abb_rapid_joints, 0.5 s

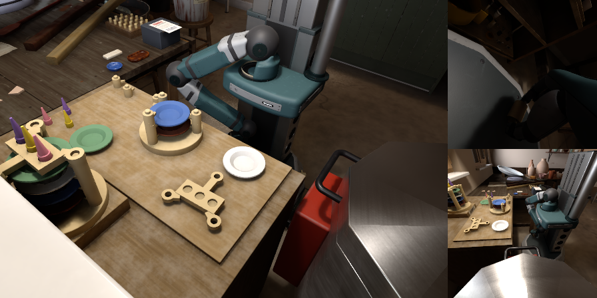R joints 66 113 128 -99 -29, 107 -113 287, -23 -19 -95, 73 -68 -4, 20, tips 15 22 124, 16 68 125, 6 44 64. Torso joints 384. Camera 912 448 1294, -60 -40 -70, -60 80 5
MoveAbsJ [65.7,112.9,127.7,-98.8,-29.1], vmax, fine, tool0;
g_MoveTo 19.7;
Set_thumb [15.5,21.7,124.5];
Set_index [15.5,68.4,125.2];
Set_middle [6.4,44.3,64.2];
Set_torso [383.9];

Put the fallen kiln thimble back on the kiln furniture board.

MoveAbsJ [65.8,113.2,127.4,-98.7,-29.2], vmax, fine, tool0;
g_MoveTo 4.7;
Set_thumb [16.1,28.4,123.5];
Set_index [15.5,62.7,124.1];
Set_middle [6.4,44.4,64.1];
Set_torso [432.6];
